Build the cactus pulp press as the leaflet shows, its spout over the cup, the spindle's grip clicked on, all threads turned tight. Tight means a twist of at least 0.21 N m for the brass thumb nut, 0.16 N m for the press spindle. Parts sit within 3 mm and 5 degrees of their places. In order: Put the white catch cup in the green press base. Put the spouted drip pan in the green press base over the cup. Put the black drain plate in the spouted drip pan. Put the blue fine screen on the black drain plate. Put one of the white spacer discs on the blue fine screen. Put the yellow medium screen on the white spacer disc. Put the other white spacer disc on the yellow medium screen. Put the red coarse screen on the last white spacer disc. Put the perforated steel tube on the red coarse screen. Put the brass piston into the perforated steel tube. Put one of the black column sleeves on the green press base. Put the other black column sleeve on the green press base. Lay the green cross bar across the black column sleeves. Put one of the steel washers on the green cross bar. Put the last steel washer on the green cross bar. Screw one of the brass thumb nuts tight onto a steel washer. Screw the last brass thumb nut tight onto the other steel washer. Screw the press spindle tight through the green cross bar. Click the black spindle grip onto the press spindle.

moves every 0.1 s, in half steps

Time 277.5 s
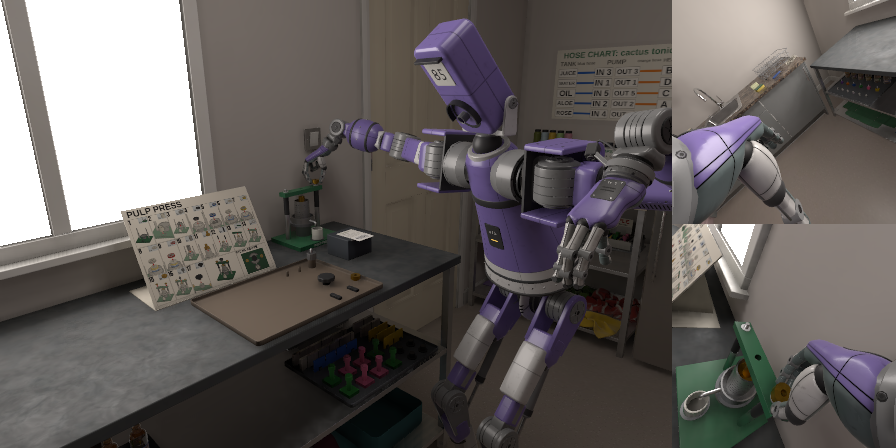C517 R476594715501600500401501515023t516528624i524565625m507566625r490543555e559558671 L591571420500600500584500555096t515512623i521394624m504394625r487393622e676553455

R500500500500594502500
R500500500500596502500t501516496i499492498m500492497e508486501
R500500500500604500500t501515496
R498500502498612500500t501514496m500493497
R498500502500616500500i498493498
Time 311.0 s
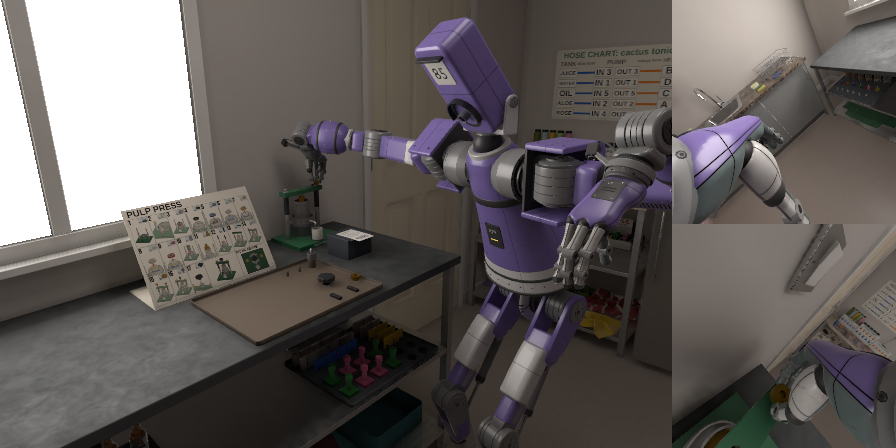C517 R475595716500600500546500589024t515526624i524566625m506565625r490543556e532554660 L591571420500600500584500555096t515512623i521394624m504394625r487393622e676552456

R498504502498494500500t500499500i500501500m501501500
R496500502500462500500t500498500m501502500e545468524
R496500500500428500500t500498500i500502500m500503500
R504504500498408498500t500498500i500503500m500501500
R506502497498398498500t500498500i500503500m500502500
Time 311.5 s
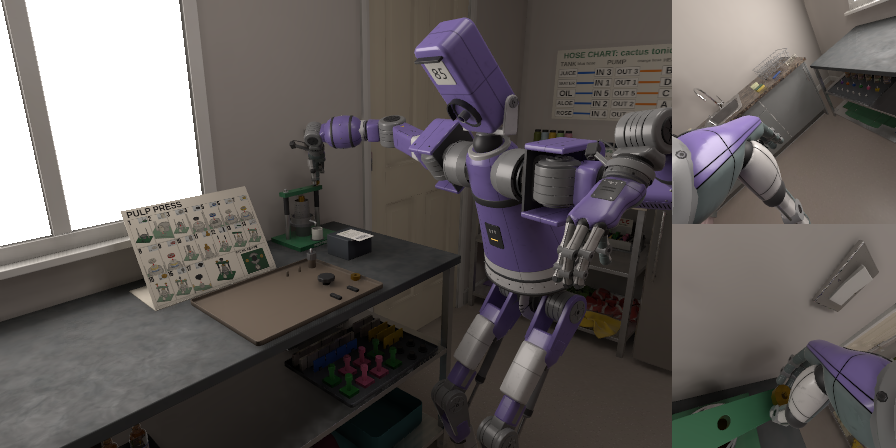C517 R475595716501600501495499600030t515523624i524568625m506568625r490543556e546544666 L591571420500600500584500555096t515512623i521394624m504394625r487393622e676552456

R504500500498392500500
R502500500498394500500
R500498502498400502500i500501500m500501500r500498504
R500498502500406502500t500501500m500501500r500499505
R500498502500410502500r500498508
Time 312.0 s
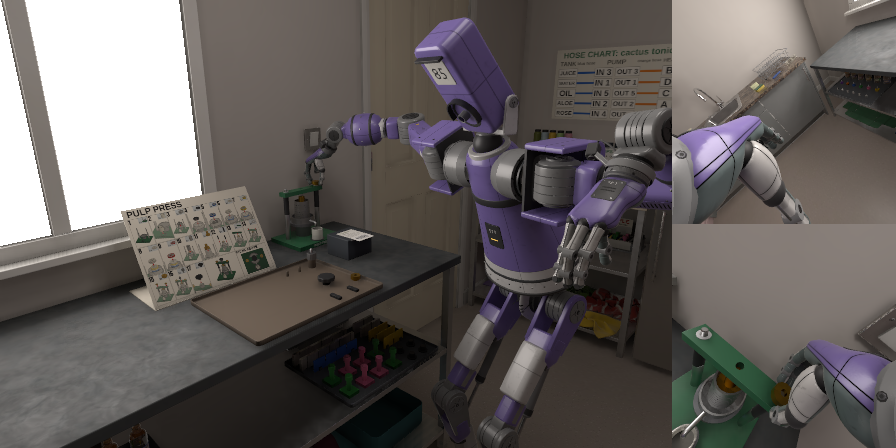C517 R476596715501600500418500557033t515522624i524570625m506570625r490541560e563543670 L591571420500600500584500555096t515512623i521394624m504394625r487393622e676552456

R500498502500410500500t500506500i500496500m500496500r500499507
R498498502500410500500
R498500500500422500500t500505500i500496500m500496500
R498500500500482500500t500503499i500499499m500500499
R500500500500548500500t500512497i499496499m500497499r500500498
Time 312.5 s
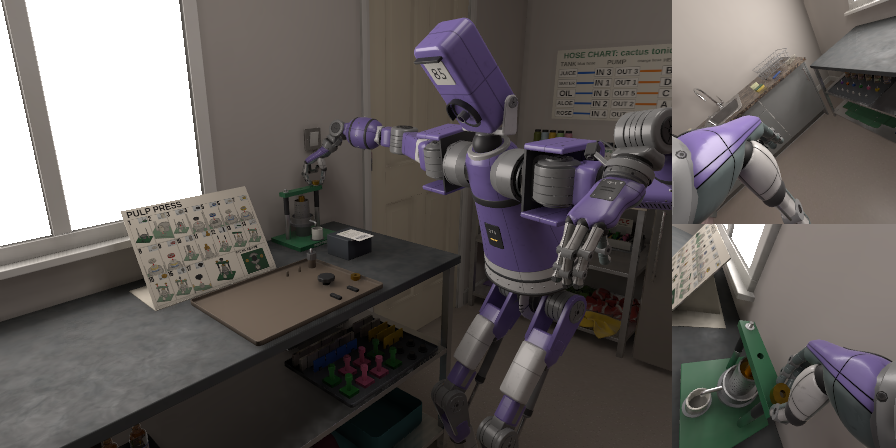C517 R475595716500600500401500514027t515525625i524567625m506567625r490540566e556552670 L591571420500600500584500555096t515512623i521394624m504394625r487393622e676552456

R502500500502580500500t501519494i499493498m499494497r500500497
R500500498500588502500t502519495i499491498m499493498e530452499
R496500498500588502500t504518495i499488497m500492498r500500497
R496498498500592500500r500500497
R496498498500596500500t506518495m500494498
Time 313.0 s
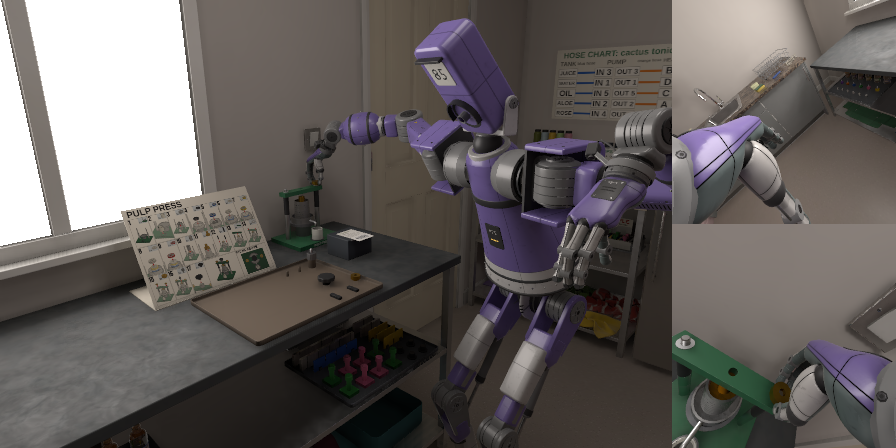C517 R476595716501600499442501582022t512528624i524566625m506564624r490540561e561540669 L591570420500600500584500555096t515512623i521394624m504394625r487393622e676553455

R496500498502578502500r500500497
R496500500502540502500t507518495i498491498
Rt507517495i498492498m500496498r500501497
R496498500t507516496
Rm500497499
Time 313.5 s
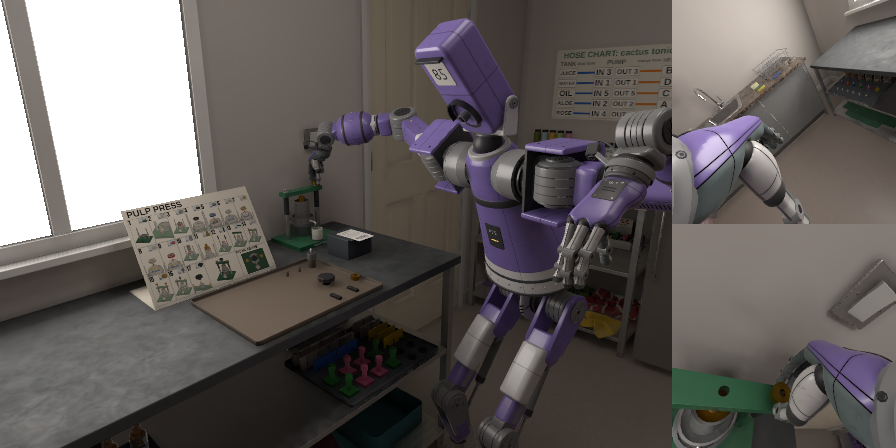C517 R476595716500600500466500594022t513528624i524566625m506564624r490541557e556538668 L591571420500600500584500555096t515512623i521394624m504394625r487393622e676553455

R496500500500524500500t507515496i499493498r500501499
R496498500498568500500
R494498501500594500500t507515496r499501499
R494498501500590500500r499501499
R494498503500578502500e413572473
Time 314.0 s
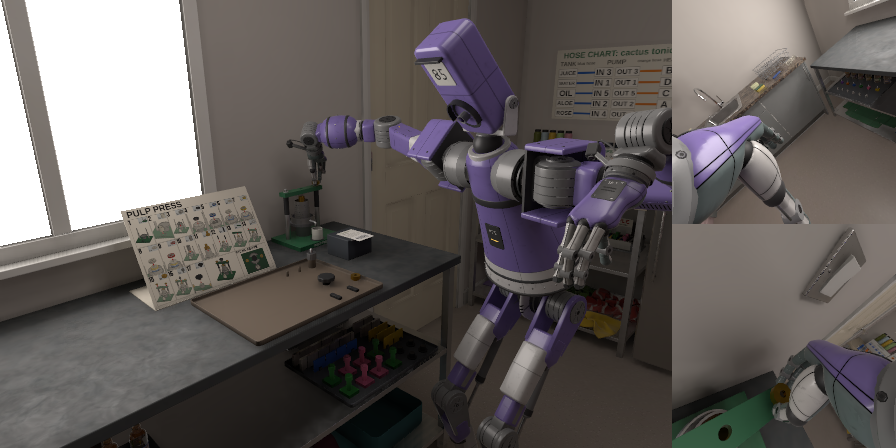C517 R476595716500600500520500598023t513527624i524566625m506564625r490542556e542544664 L591571420500600500584500555096t515512623i521394624m504394625r487393622e676553455

R498502502500562500500
R500504500500534498500
R500504500t509516496m500495498
hold
Rt508517495i499492497m500494497
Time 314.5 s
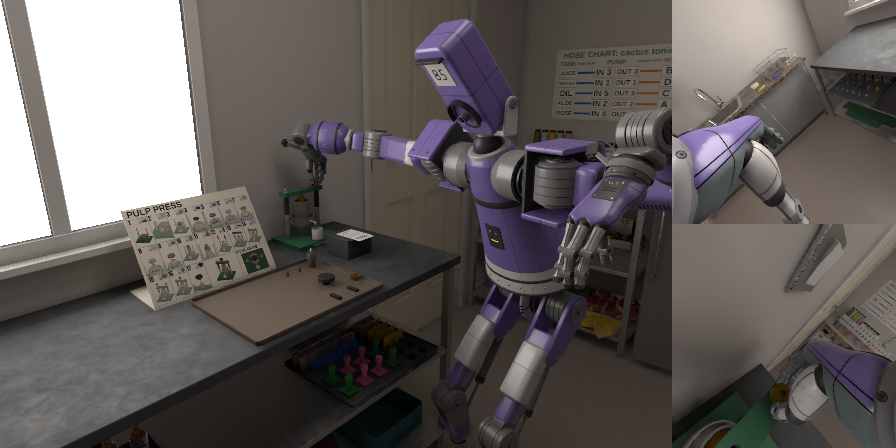C517 R476595716500600500546500589023t515527624i524566625m506565624r489543556e532554660 L591571420500600500584500555096t515512623i521394624m504394625r487393622e676553455

Rt503510498i499495499m500497499
R498504502498498500500t499501500i500499500m500500501
R496500502500482500500t499499500i500501500m500501500
R496500502500450500500t499498500i500502500m500502500e561444528
R500502500498428500500t500498500i500502500m500502500
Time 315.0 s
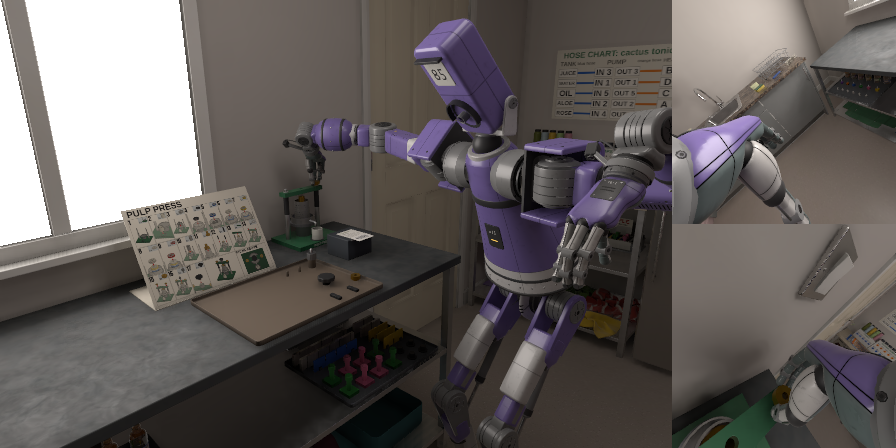C517 R475595716500600501524499597028t514524625i524567625m505567625r489543556e537548663 L591570420500600500584500555096t515512623i521394624m504394625r487393622e676553455

R506504499498410498500t500498499i500503500m500502499
R504502500498396498500t500498500m500502500
R504500500498392500500
R504500500498398500500
R502498502498400500500t501500500i500501500m501501500r500498504
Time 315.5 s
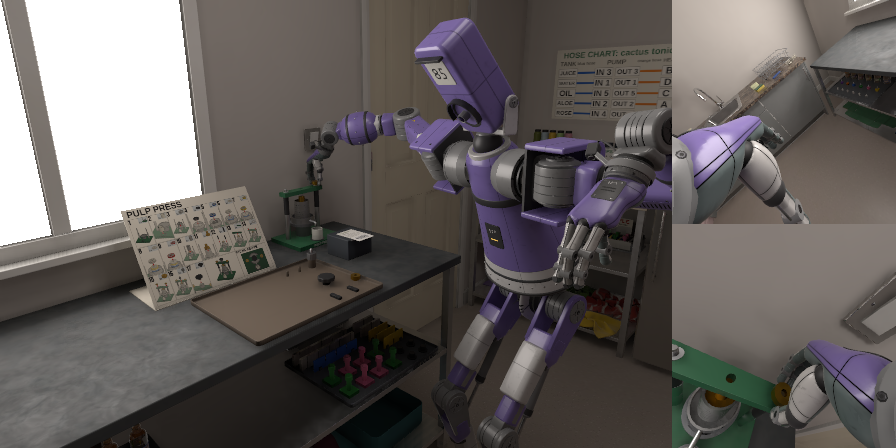C517 R476596715501600500438501578032t514522624i524570625m505569625r489543556e559538668 L591571420500600500584500555096t515512623i521394624m504394625r487393622e676552456

R500498502500406502500r501497506
R500498502500410502500t501503500i500500501m501499501r501498510
R500500502500412500500t501506500i500496500m500496500
R498500502500412500500
R498500500500432500500t500501500i500499500m500499500
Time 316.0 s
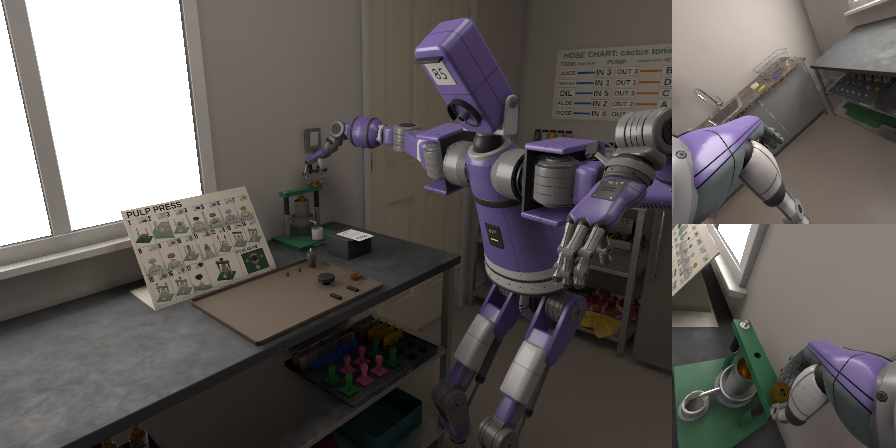C517 R475595716500600500400500510027t516525625i524568625m506567625r490540566e558551670 L591570420500600500584500555096t515512623i521394624m504394625r487393622e676553456

R498500500500498500500t500507498i500497499m500498499r500500499
R500500500500558500500t500515496i499494498m500495498r500500497
R502500500502584500500t501522494i499491498m500492497
R500498498500586500500t502519494r500500497
R498498500500590502500t503519495i499490498m500491497r500500497
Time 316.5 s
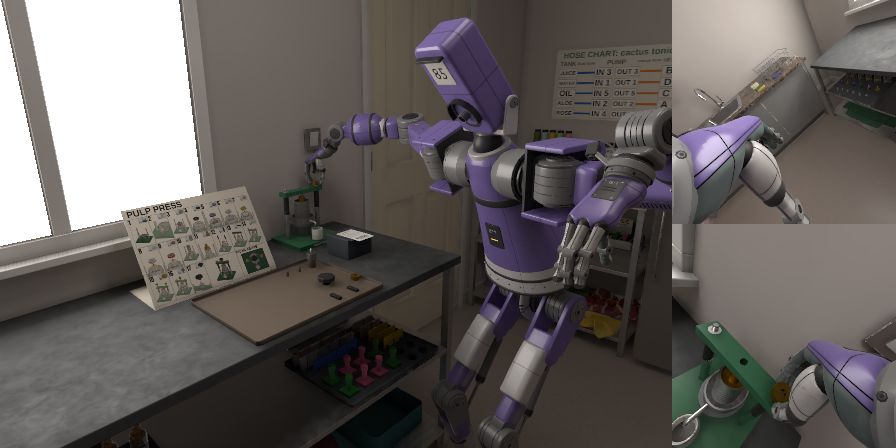C517 R476596716501600500420501561024t514527624i524567625m506566625r490540563e562543670 L591570420500600500584500555096t515512623i521394624m504394625r487393622e676552456

R498498500500594502500
R498498500500594500500r500500497
R498498500500570500500i498491497r500500497
R498498500500534502500t505518495m499492497
Rt506517495i498493498r500501497
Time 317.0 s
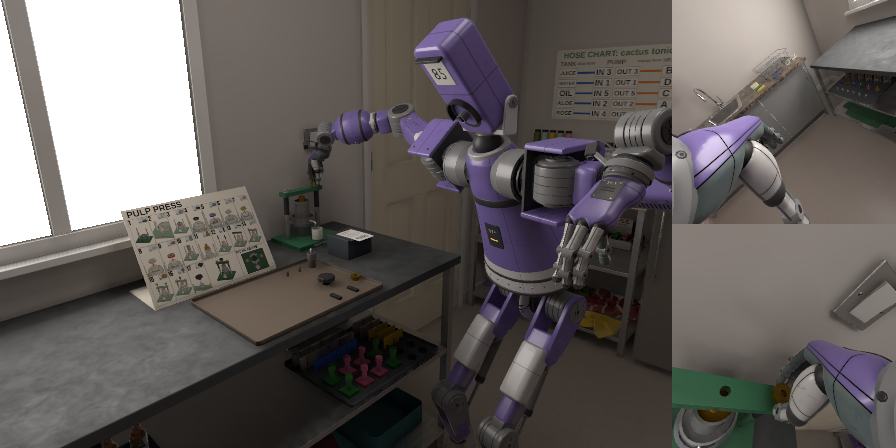C517 R476596716500600500465500594023t512527624i524565625m506566625r490540558e555535667 L591571420500600500584500555096t515512623i521394624m504394625r487393622e676552455

R500498500500502500500t507517495
hold
R498498500500502500500i498492498m500493498r499501499
R498498500500534500500t506518495
R496498500500578500500
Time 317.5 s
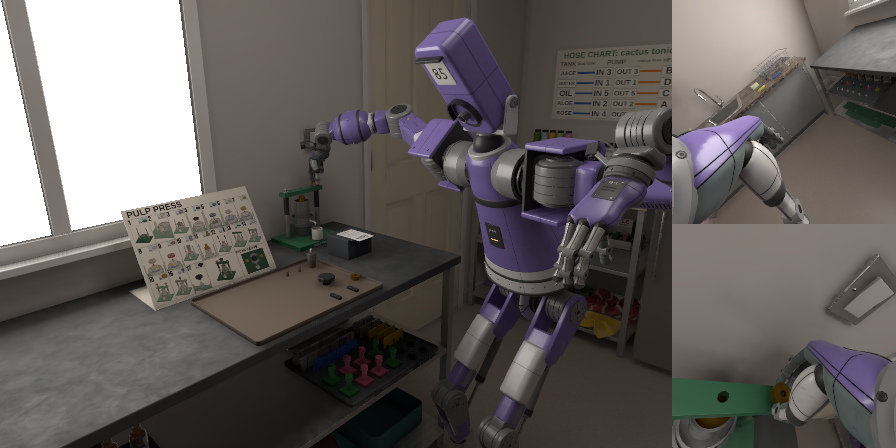C517 R476595716500600500482500598024t514527624i523566625m506565625r489542556e553536666 L591570420500600500584500555096t515512623i521394624m504394625r487393622e676552456

R496498500500590500500
R498498500500576500500t507517495r500501500
R498498502500564502500
R498498502500558502500t509516496i499493498m500493497e433578479
R502502500500542500500t509515496i499494498
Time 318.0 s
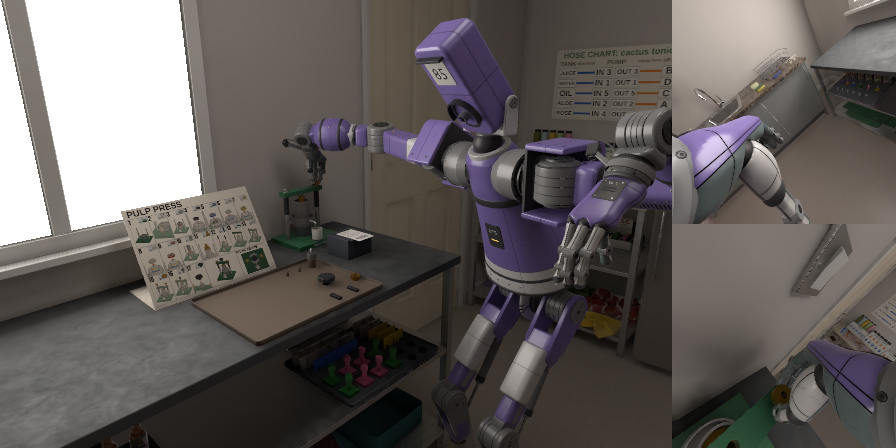C517 R475595716499600501542500591024t512527624i523565625m506566625r489543556e535549662 L591571420500600500584500555096t515512623i521394624m504394625r487393622e676553455

R504504500498520498500t510516496i500495498m500493497
hold
Rt510518495i499493498m500492497
Rt508516495i499494498m500493497
Rt503507499i499497500m500497499
R500502500500496500500t499500500i500501500m500501500
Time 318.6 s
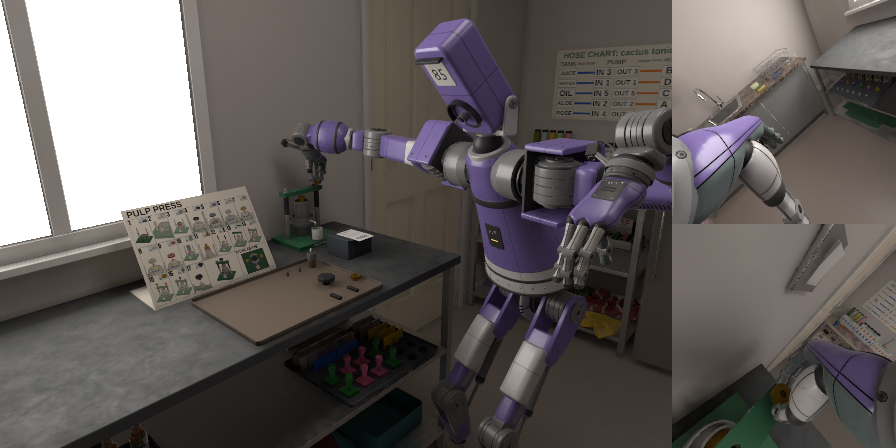C517 R475595716500600500546500589024t514526624i524565625m506565625r489543556e532553660 L591571420500600500584500555096t515512623i521394624m504394625r487393622e676553455

R498500502500476500500t500499500m500502500
R498500500500452500500t501498500i500502500m500502500
R502502500498440500500t501498500i500503500m500502500
R504502500496428500500t501498500m500502500
R502500500498410498500
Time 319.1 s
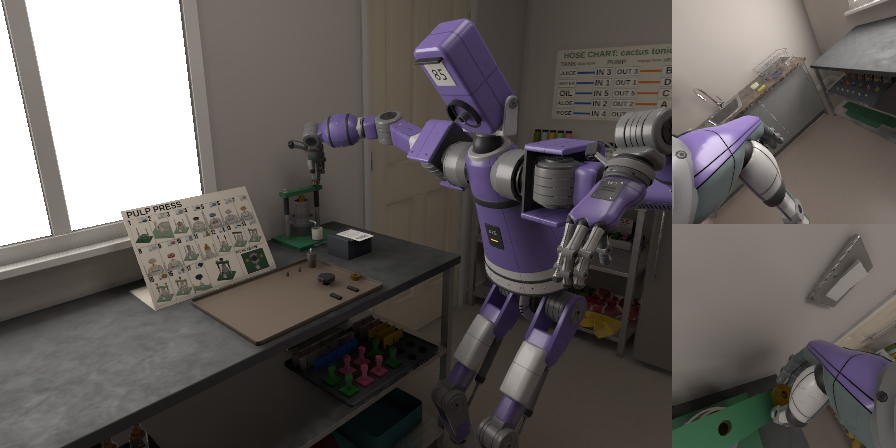C517 R475595716500600500504500600030t513523624i524568625m506569625r489543556e545539665 L591571420500600500584500555096t515512623i521394624m504394625r487393622e676553455

R502500500500396500500t501499500i500501500m500502500r500498504
R502500500498396500500i500501500r500498506
R502498502498404500500t501500500i500501500r501498506
R500498502500408500500i500501500r501499505
R500500502500414502500r500499504
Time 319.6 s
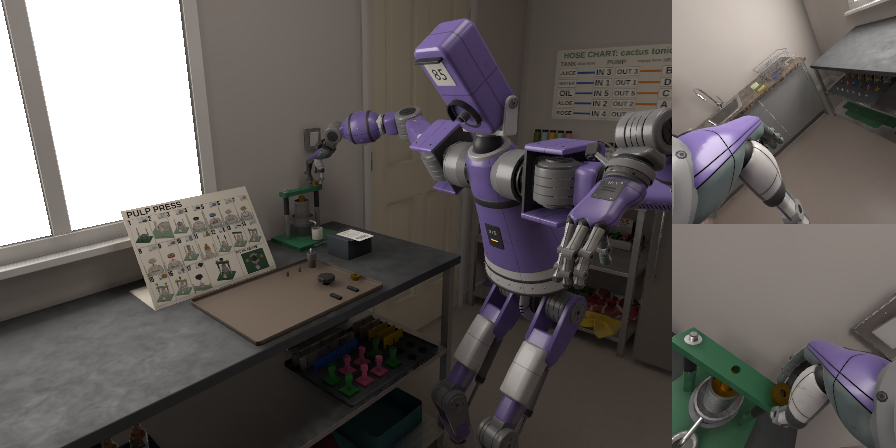C517 R476595716501600500424501565033t514522624i524570625m506571625r490541563e562539669 L591571420500600500584500555096t515512623i521394624m504394625r487393622e676553455

R500500500500416502500t501505500i500497500m500496500r500500504
R500500500500414500500m500495500r500500502
R498500502500414498500i500497500m500495500e435560493
R498500500500464500500t500501500i500501500m500499500
R498500498500532500500t500508498i499496499m500498499r500500499
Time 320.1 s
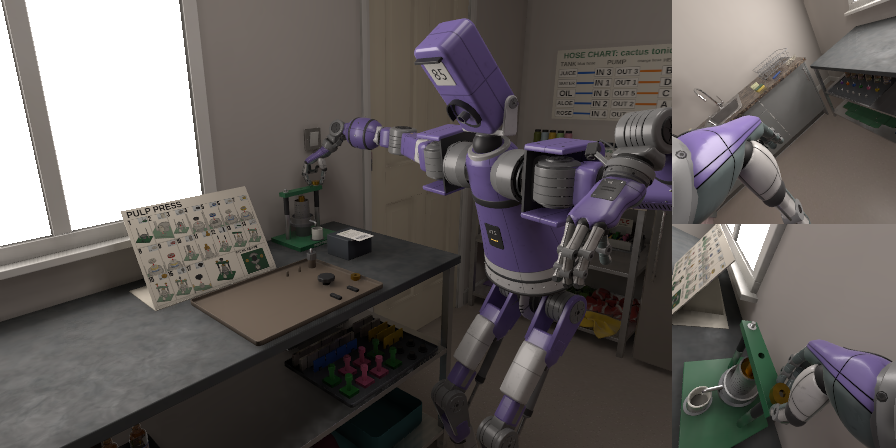C517 R475595716500600500400500506028t515524625i524568625m506566625r490540566e555553670 L591570420500600500584500555096t515512623i521394624m504394625r487393622e676553455

R504500500502574498500t501517495i499494498m500495497r500500497
R502498498500586500500t502518495i499493498m500493497
R498498498500588502500t503517495i499492498r500500497
R496498498500590502500t506516496m500493498r500500497e487452489
R496498496500596502500t508517495i499491498
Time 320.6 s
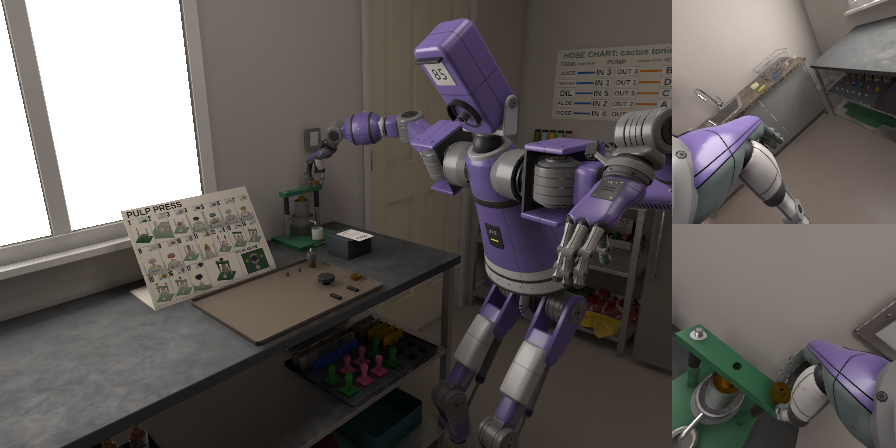C517 R476596716501600500425501567021t509529623i524566624m506565624r490540563e562540669 L591570420500600500584500555096t515512623i521394624m504394625r487393622e676553455

R496498498500586502500t511517495m499492497r500500497
R496498496502552500500m499494498r500500497
R491498495500518500500t514516496m500498499
Rt515515496r500501497
Rt515514497m500500501
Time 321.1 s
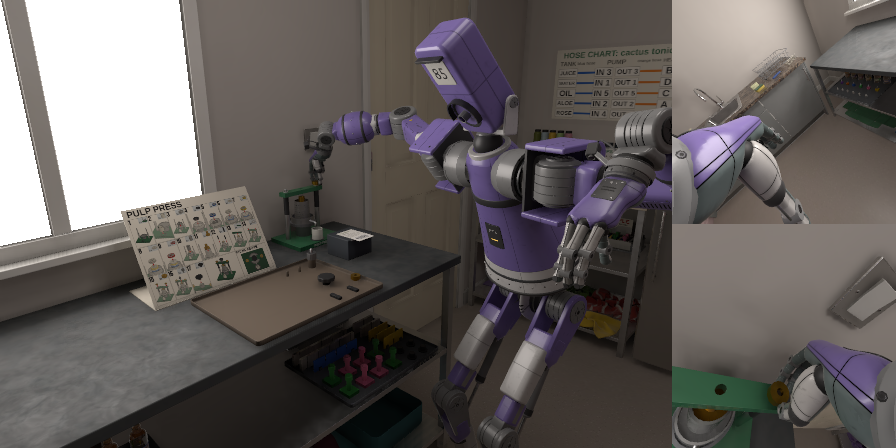C517 R477596716500600500465500594017t507531623i524565625m506560623r490541558e556537668 L591570420500600500584500555096t515512623i521394624m504394625r487393622e676553455

Rt510509498i499495499m500499500r500500499
R489498495500498502500t502502500i500499500m500499500r500499501
R489498495500496502500t500499500i500501500m500500499r500499502
R491498495498496500500t501498500i500501500m500501500
R494498497498484500500t502498500i500502500m500502500
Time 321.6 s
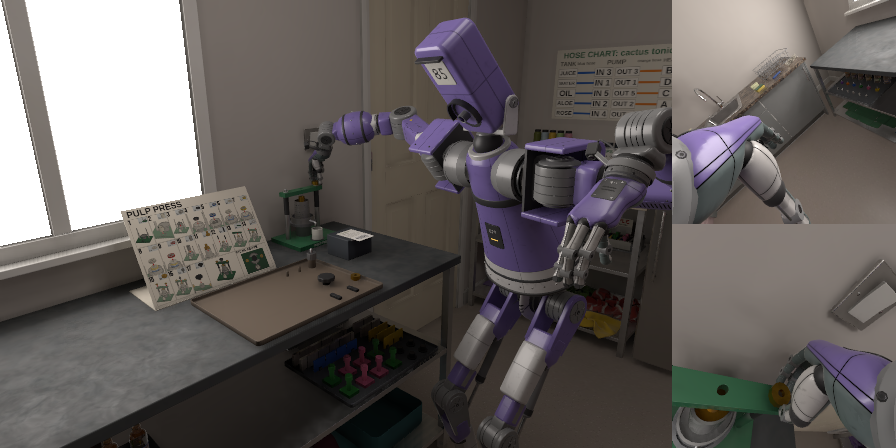C517 R476596716500600501464499593020t504529623i524566625m506562623r490540558e556537668 L591570420500600500584500555096t515512623i521394624m504394625r487393622e676553456

R494500497500448500500t503498500i500503500m500502500
R496500496500416500500t503498500i500503500m500503499
R498500498500408500500t503499500i500501500
R500500502500410500500i500499500
R500500502500432500500
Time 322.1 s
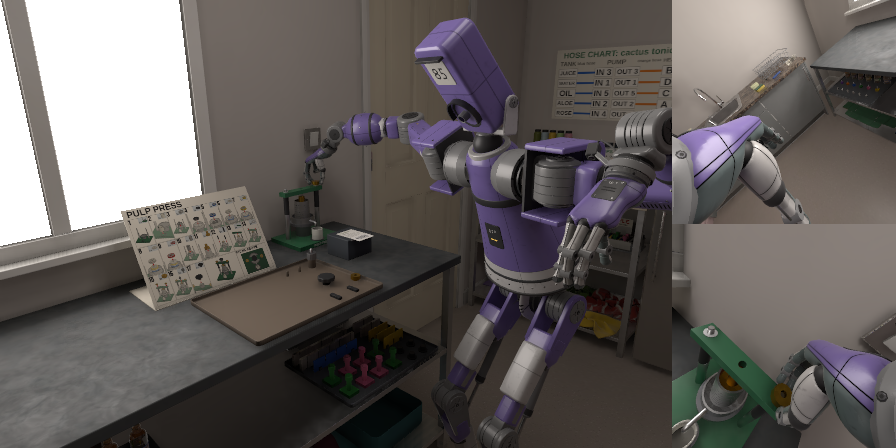C517 R475595716500600500414500551027t508525623i524569625m506566623r490540559e563544670 L591571420500600500584500555096t515512623i521394624m504394625r487393622e676553456

R500500500500464500500m500499500
Rt499501500
R502500500500500500500
Rt507498501i500497500m500504502r500500508
hold
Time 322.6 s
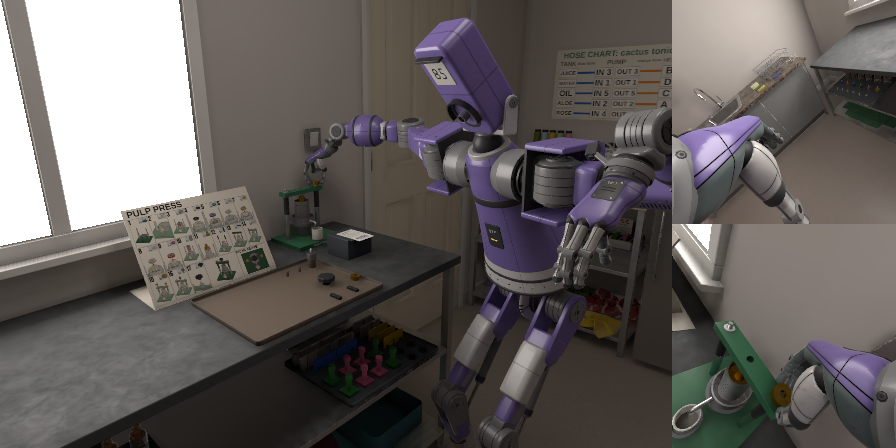C517 R475595716500600500407500537027t508525623i524567625m506566623r490540560e562547671 L591571420500600500584500555096t515512623i521394624m504394625r487393622e676553456

R500500500i500497501r500500506
Rt503508499i499498500m500498500
Rt503526493i498489497m500488496r500500498
Rt505541483i497481493m500481492r500500497
Rt506542480i497478491m499482492
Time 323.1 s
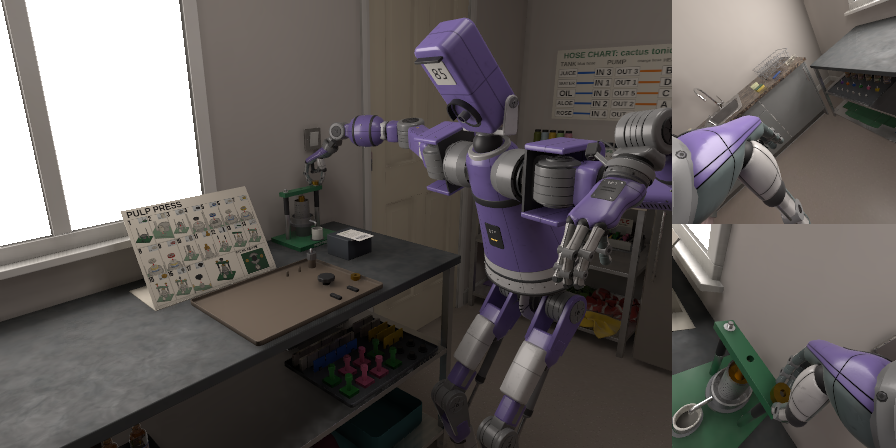C517 R476595716500600500407500537022t515528624i524566625m506565624r490540564e562547671 L591571420500600500584500555096t515512623i521394624m504394625r487393622e676553455

Rt505540481i497477491m499483493r500500497
Rt505540481r500500497
Rt505542479i496476490m500483493
R498500500500516500500r500500497
R498500500500546500500
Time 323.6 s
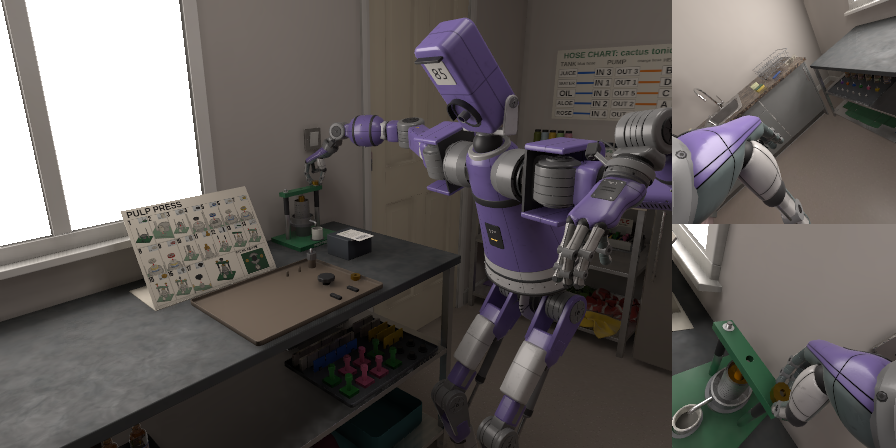C517 R476595716500600500409500541021t514528624i523565625m504563624r490540560e563546670 L591571420500600500584500555096t515512623i521394624m504394625r487393622e676553456

R498500500500568500500t507543478r500501497e497460492
R500500502500576500500
R500500504500578500500t513542478i497478491m501482491r500501498
R500500504500580500500
R502500502500562500500t517542479i497480492m500481491r500501499
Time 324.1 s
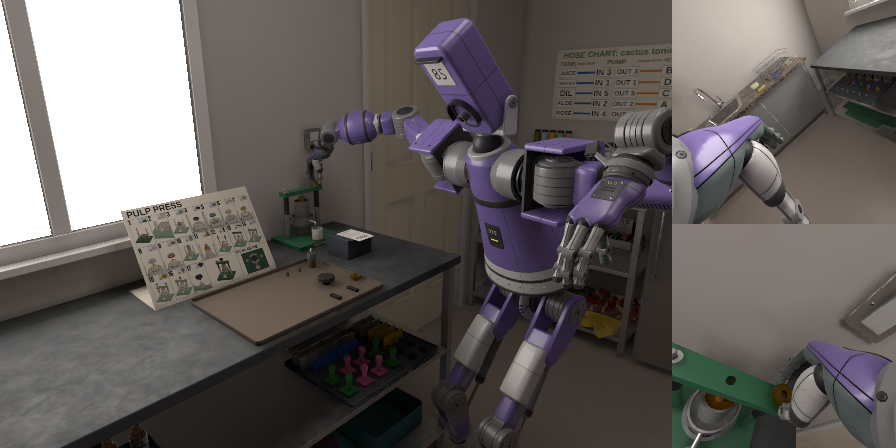C517 R475595715500600500453500588019t505530623i523563624m507565624r490541557e557537668 L591571420500600500584500555096t515512623i521394624m504394625r487393622e676553455

R502500502500530500500
R502498502500510500500t521542479m498480490r500501499
hold
Rt522542478r499501499
R502500502500500500500t512524493i498490497m501490496
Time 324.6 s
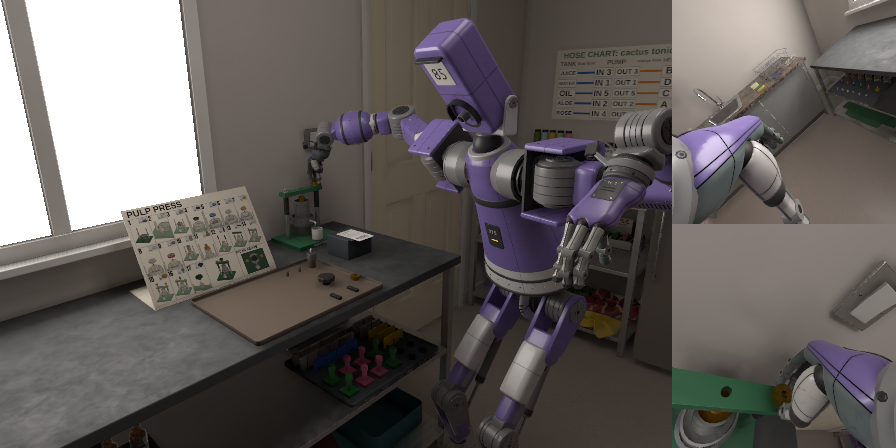C517 R475596716500600500465500594019t505530623i524562625m503564624r490543556e555537667 L591571420500600500584500555096t515512623i521394624m504394625r487393622e676553455

R502500502500498500500t499500500i500499500m501500501r500500501
Rt497499499i499500499m501503501r501499501
R498500500500496500500t498499499i499500499m501503500
R500500500500476500500t499499499i499501499m501504500
R500500500498440498500t500498500i500502500m501504500
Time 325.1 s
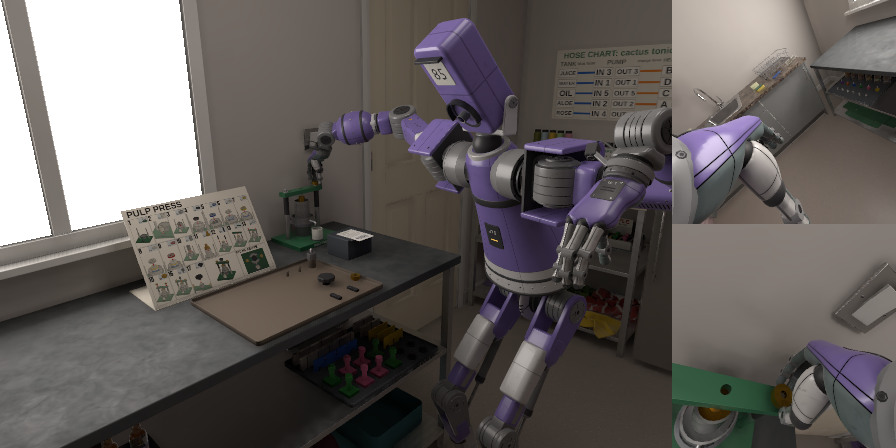C517 R475596716500600501461499592024t504527622i524565624m505566624r490542556e557536667 L591571420500600500584500555096t515512623i521394624m504394625r487393622e676553455

R500500500498416500500t505494501i500506501m501506501r500499503
R500500500500410502500t508495502i500507501m501503501r500499505
R500500500500412500500t509497502i500505501r500499505
R498500498500438500500t506500501i500501500r500499506
R498500498500472502500i500499500r500499505
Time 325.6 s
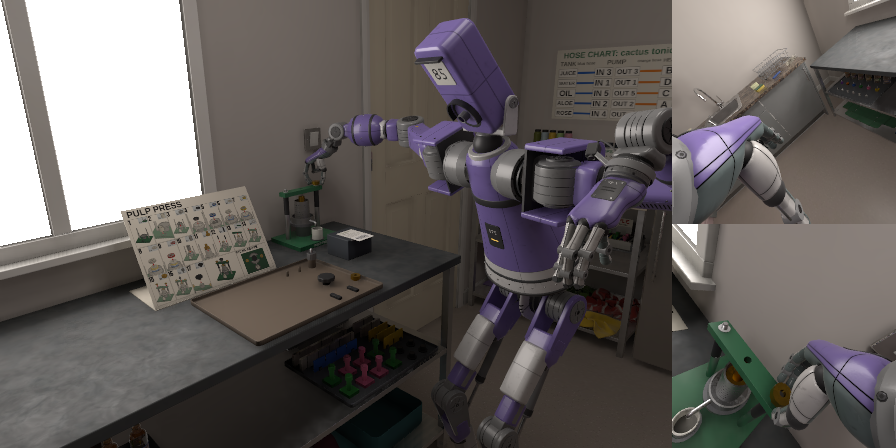C517 R475595716500600500408500540035t513522624i524572625m506571626r490541562e562546670 L591570420500600500584500555096t515512623i521394624m504394625r487393622e676553456

Rt502501500
Rt502501500m500498500
Rt501505500i500495500m500495500
Rm500494500
Ri500495500m500494500
